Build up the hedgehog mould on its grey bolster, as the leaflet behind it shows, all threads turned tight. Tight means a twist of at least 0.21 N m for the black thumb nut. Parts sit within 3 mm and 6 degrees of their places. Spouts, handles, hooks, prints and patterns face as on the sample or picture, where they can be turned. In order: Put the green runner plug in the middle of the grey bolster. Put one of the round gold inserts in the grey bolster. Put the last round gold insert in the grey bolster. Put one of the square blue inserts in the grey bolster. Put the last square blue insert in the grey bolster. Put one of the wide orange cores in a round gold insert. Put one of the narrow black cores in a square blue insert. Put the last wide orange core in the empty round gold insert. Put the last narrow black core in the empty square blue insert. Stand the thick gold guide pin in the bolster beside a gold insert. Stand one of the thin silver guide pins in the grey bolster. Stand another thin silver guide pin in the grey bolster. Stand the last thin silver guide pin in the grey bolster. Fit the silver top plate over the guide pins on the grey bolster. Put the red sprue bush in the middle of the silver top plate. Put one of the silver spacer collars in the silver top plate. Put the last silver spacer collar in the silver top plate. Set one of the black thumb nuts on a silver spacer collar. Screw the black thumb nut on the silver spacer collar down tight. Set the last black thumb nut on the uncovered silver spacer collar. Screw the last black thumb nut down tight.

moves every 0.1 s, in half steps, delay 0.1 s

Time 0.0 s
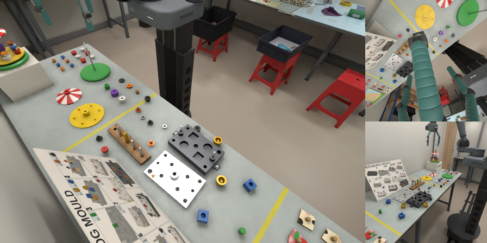C551 R429557385500600500426500568128e440479443

hold
B500502500
B500509500
B500518500
B500527500
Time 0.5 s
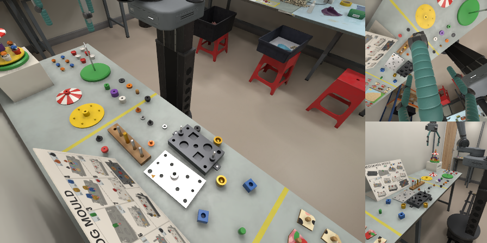C551 R431557384500600500427500568128e442479441

B501534500
B501542501
B500549501
B501555500
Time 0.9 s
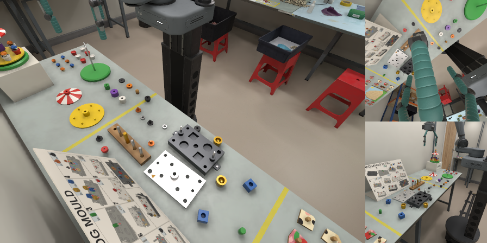C551 R444557371500600500426500568128e455479429

B501560500
B501564501
B501566501
B501569500
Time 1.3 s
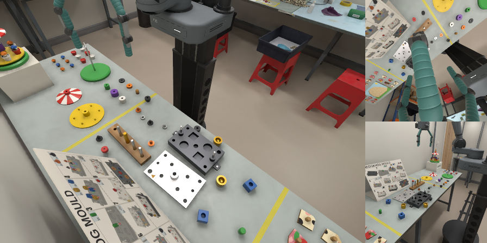C551 R465557352500600500426500568128e475479409

B501570500
B501570501
B501569501
B501566500
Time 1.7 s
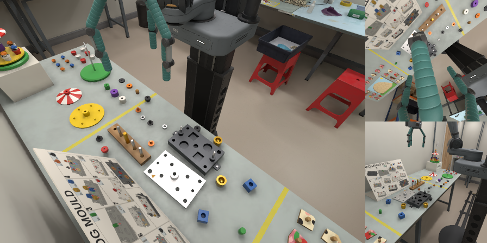C551 R487557330500600500426500567128e497479388

B501563500
B501558501
B501552501
B501546500
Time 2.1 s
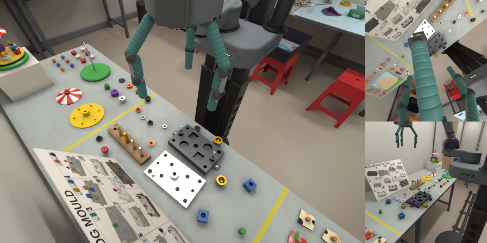C551 R506557312500600500426500567128e516479370

B501539500
B501531500
B500523500
B500515500
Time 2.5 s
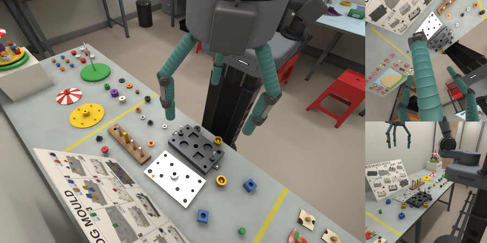C551 R517557302500600500426500567128e527479361

hold
hold
hold
hold
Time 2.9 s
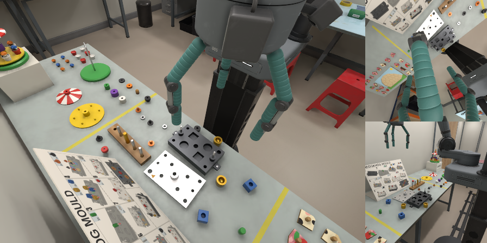C551 R517557302500600500426500567128e528479360

hold
hold
hold
hold
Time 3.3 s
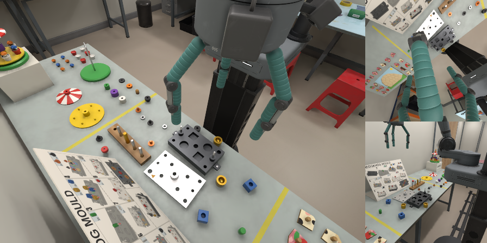C551 R518557302500600500426500567128e528479360

hold
hold
hold
R500506500e500506500
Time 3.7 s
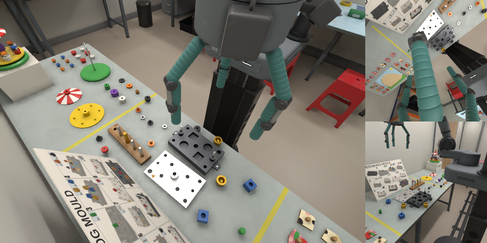C551 R518557302500600500426500567128e528479360

R500520500e500520500
R500534500e500534500
R500546500e500540500
R500552500e500542500
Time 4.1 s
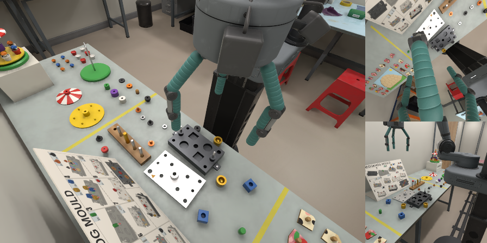C551 R517564302500600500426500567128e528485359

R500548500e500542500
R500542500e500542500
R500538500e500542500
R500540500e500542500
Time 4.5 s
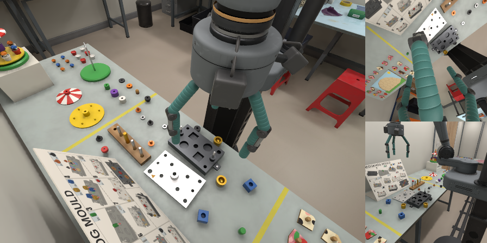C551 R518573302500600500426500567128e528492359

R500542500e500542500
R500542500e500542500
R500542500e500542500
R500538500e500542500
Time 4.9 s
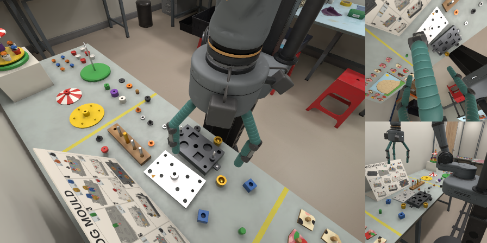C551 R518583302500600500426500567128e528503359

R500528500e502540501
R500512500e500524500
hold
hold
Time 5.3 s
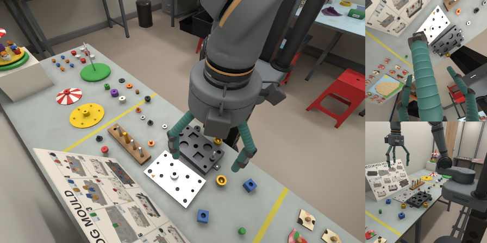C551 R518587302500600500426500567128e528509360

hold
hold
R503486497500498500460
R507476495500496500460
R517496486500492500460
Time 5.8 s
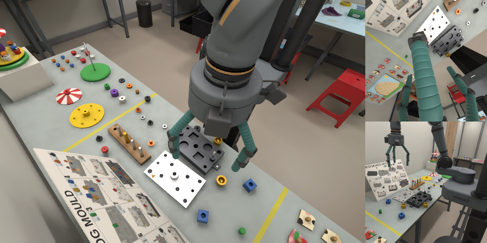C551 R518585301500600500425500567125e528509359

R528528477500490500460
R537560466500486500460
R542578460500482500460
R547586461500482500460
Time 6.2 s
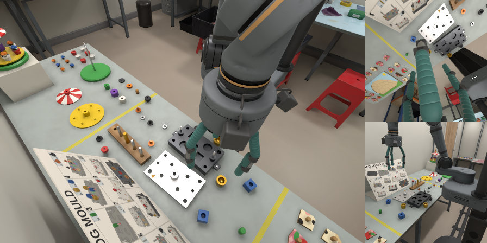C551 R524593296500600501420500560092e531511352

R548588460500482500460
R546588458498480499460
R546588458498480499463
R545588460497480500500
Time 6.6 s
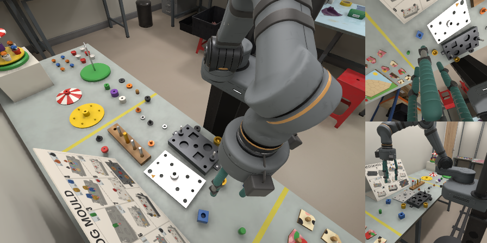C551 R534612287500600502412499547055e535518339

R545586460497482500500
R548586460498482499500
R546588458498480499500
R545590460497480500500
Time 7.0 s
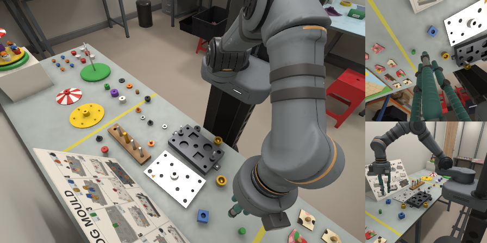C551 R544631279500600502406499535032e542529326

R541586464497482500500
R528572477497486500500
R512554486498490499500
R502528494
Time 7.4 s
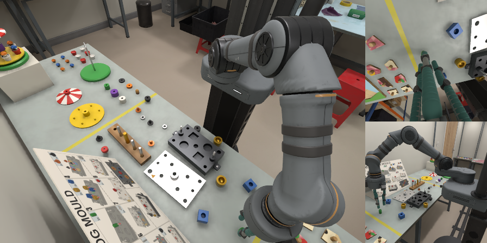C551 R552648273499600502403499523032e546539318

hold
R500500500497500500500
hold
hold
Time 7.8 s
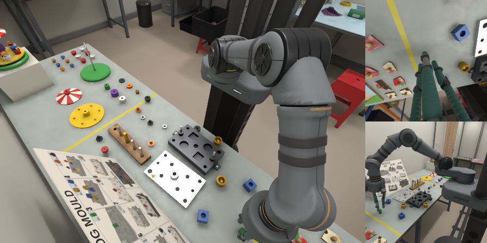C551 R552650272500600501402500522032e546540318

hold
hold
R500510500
R501520498498500499500
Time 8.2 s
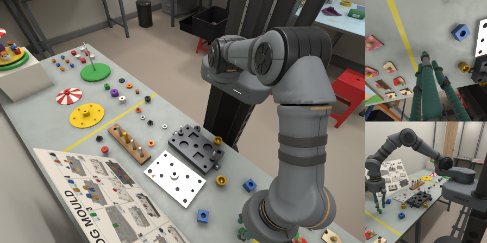C551 R552651272500600501402500522032e546540317

R501524498
R500520500500500500477
R500512500
R500506500
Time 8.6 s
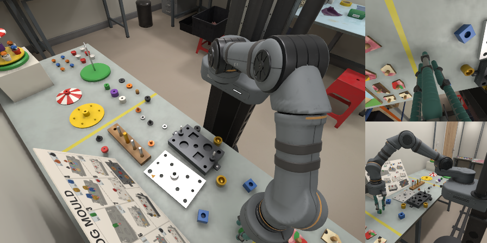C551 R552655272500600500402500522024e546543316

hold
hold
hold
R499480502
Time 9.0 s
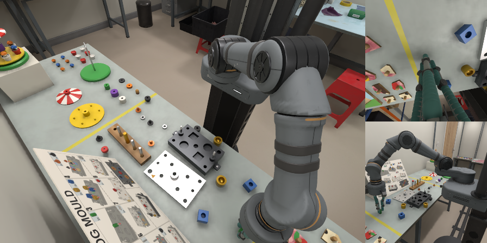C551 R552655272500600500402500522017e546543316

R498458506
R490436523
R481426544
R470438566
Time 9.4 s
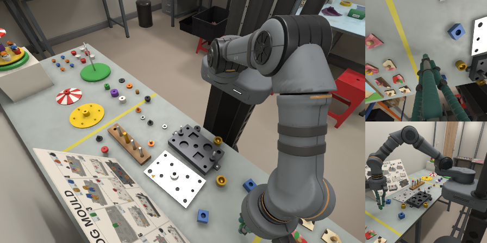C551 R550643277500600499402500522016e544532323

R462460584
R460480592
R459492597
R458498598
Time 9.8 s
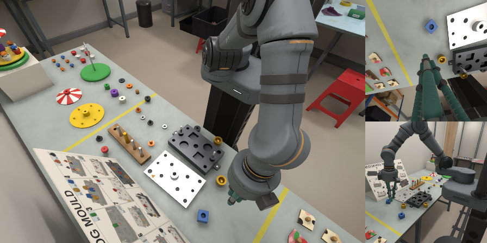C551 R541637296500600499402500522016e537521337

R458500598
R459500597
R460500595
R458500595503500503500
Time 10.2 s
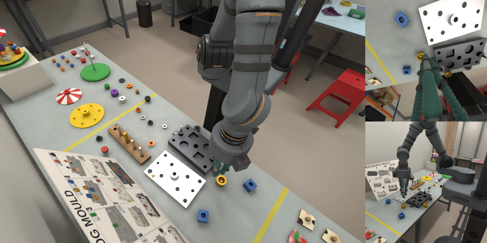C551 R532637317500600499402500522016e530514350

R456500597e465484562
R458502595e458490567
R459504594e460492565
R466520579e466504539
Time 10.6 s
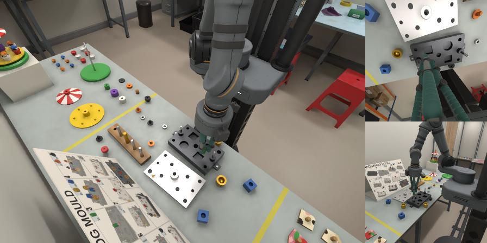C551 R523638337499600500402499522016e522511364

R476536559e474518512
R485542532e484526491
R494536513e493526484
R499520502
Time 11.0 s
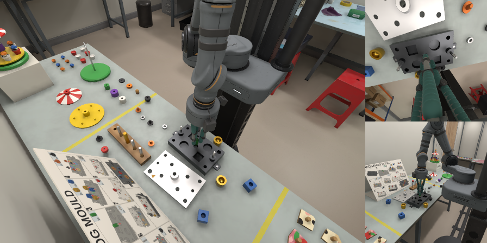C551 R519646346499600501402499522016e519516364

hold
hold
hold
hold
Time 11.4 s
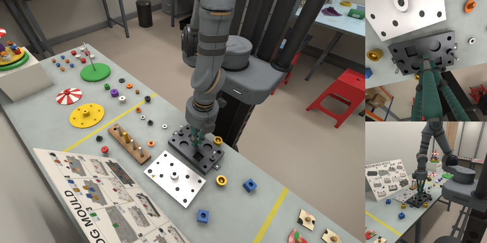C551 R519646346499600501402499522016e519516363

R501502498501500498500
R503506497
R503508497500500497500e496508499
R501508498e495508506
